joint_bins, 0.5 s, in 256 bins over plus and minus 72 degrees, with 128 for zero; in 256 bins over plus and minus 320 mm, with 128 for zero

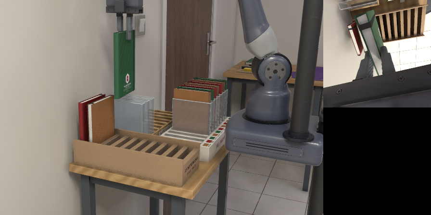R joints -23 28 59 0 92 106, 508 187 427, 1 0 -100, -99 -11 -1, 17. Torso joints 541. Base. Camera -142 1338 564, 39 -88 -28, -91 -41 2

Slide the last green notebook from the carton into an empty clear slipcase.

144 129 127 128 129 51 29 128 128 128 128
